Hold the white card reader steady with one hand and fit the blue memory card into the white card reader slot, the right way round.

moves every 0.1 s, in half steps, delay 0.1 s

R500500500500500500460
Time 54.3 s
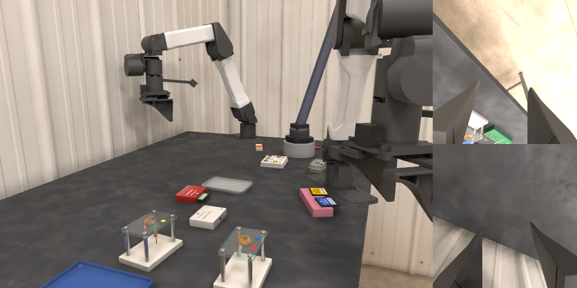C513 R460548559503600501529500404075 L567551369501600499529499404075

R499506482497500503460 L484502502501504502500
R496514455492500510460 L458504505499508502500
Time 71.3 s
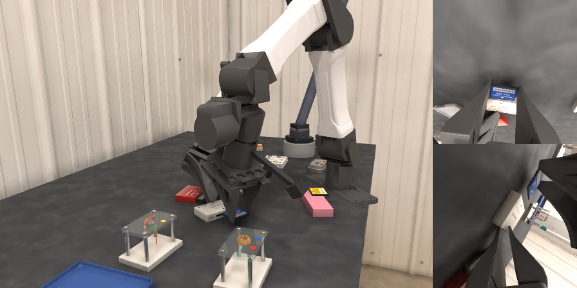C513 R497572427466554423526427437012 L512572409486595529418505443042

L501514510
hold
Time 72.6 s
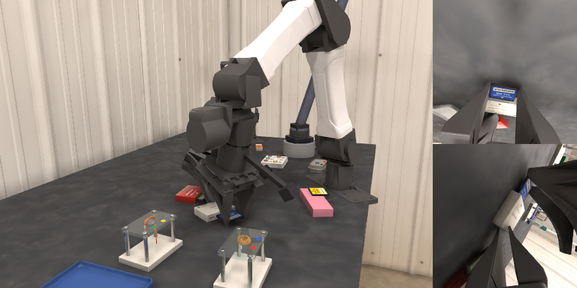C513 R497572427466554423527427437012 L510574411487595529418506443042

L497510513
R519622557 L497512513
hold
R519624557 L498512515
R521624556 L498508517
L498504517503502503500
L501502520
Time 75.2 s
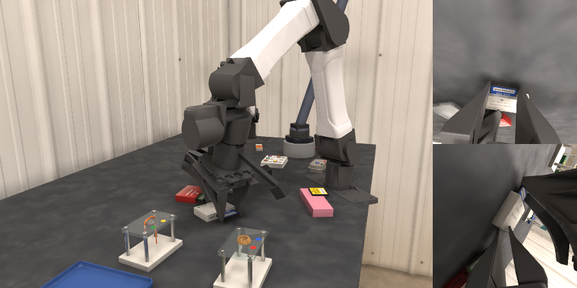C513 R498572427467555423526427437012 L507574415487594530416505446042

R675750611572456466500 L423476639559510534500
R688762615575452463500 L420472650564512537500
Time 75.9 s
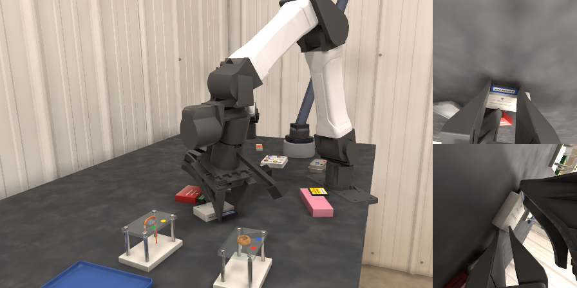C513 R498572427467555423526427437013 L507574416487595530416505446042

R556666570548486487500 L481494538515502508500
R535644563543492491500 L492496517507502502500
R517628557540496494500 L502498499499500498500
R513634563542496495500 L508500490495498497500
R514640569546496494500 L509500487495498495500
R517632562542496493500 L507500494497500497500
R519622555538496494500 L502500501499500498500
R519622555
L504500499499500498500
hold
L504500499
L504500499499500498511
L500500500
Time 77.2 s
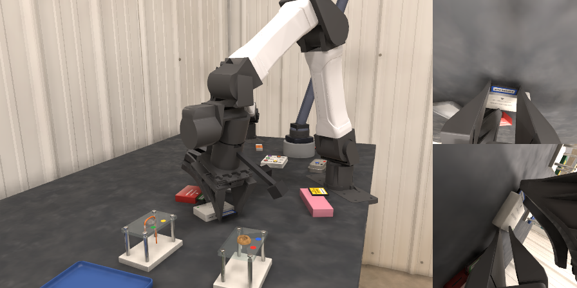C513 R497572427466554423526427437013 L507574415487595529416505446042

R518616551536496495500 L500500500500500500500
R510590539528498495500 L499500498
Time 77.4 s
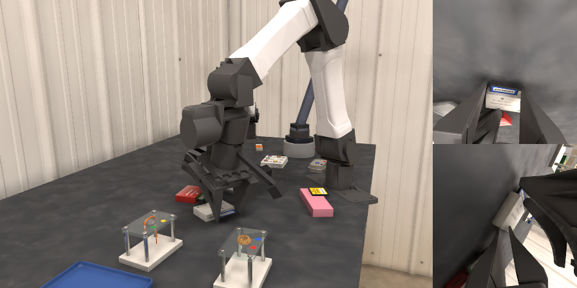C513 R497572427466554423526427437013 L507574415487595529416505446053

R504558524518498497504 L501498498
R503522512508498500500 L508480483498500501500
R503488505500500500500 L513456470
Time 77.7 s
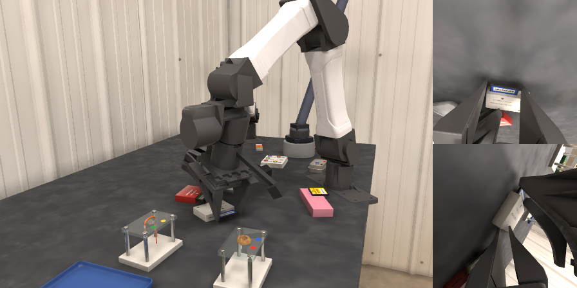C513 R496571427466554423526427437017 L507574415487595529416505446053

R510470514 L515428457497500503500
R513450525 L512408453
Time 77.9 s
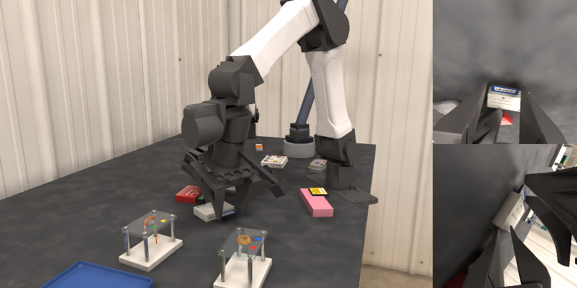C513 R497571427466554423526426437017 L509572413488595530416506446053

R523424539 L513410463
R529398546500500500500 L512422476
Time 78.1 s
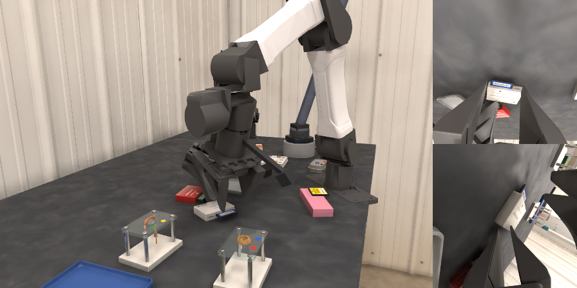C513 R497570429466555424525427436017 L510565409487595529416506446053

R528396544 L513438486
R520412536 L510450489
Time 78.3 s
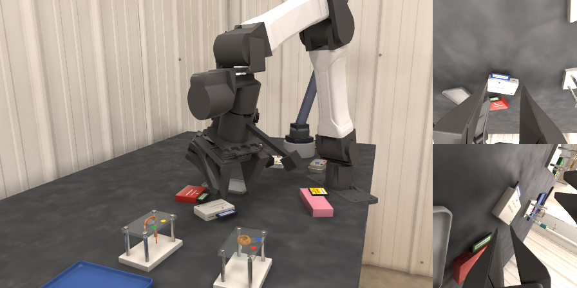C513 R499564434466556424525428436017 L511558407487595529416505446053

R515444531 L506466492
R512468528
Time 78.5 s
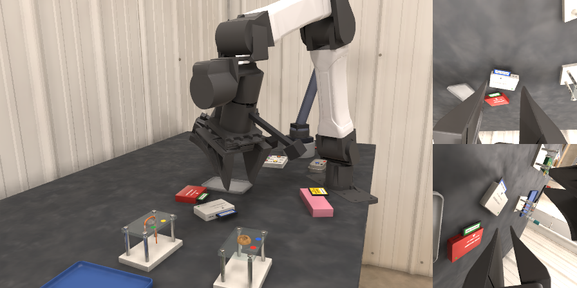C513 R501554436466554423526427437017 L512554407487595529416505446053

R508484521
hold
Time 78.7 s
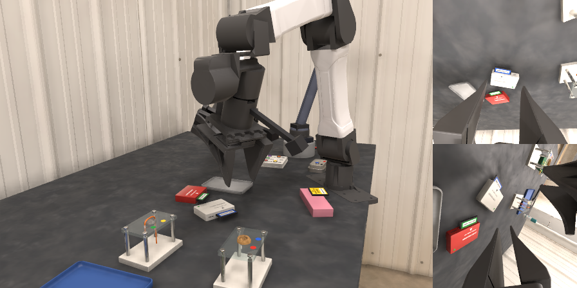C513 R502551438466554423526427437017 L512553407487595530416506446053

hold
hold
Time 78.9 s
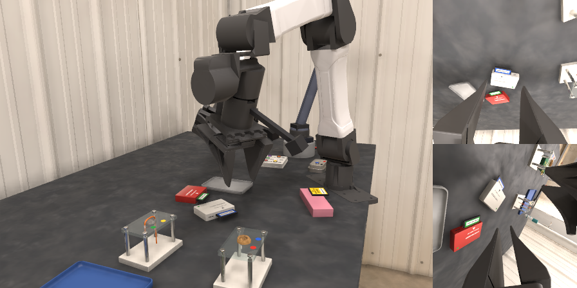C513 R502552439467556424526428436017 L512553407487595530416506446053

hold
hold
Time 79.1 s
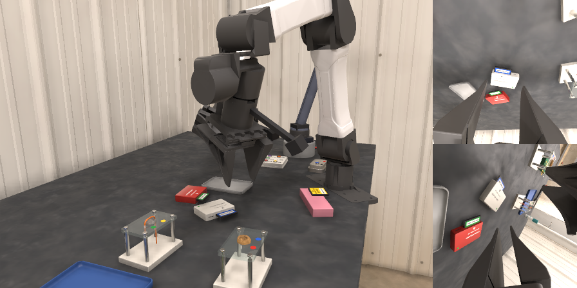C513 R502552439467556424526428436017 L512553407487595530416506446053

hold
hold
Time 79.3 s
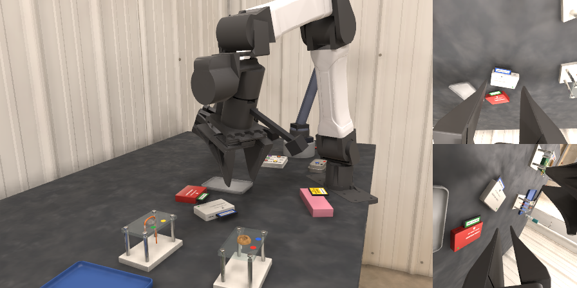C513 R502552439467556424526428436017 L512553407487595530416506446053

hold
hold
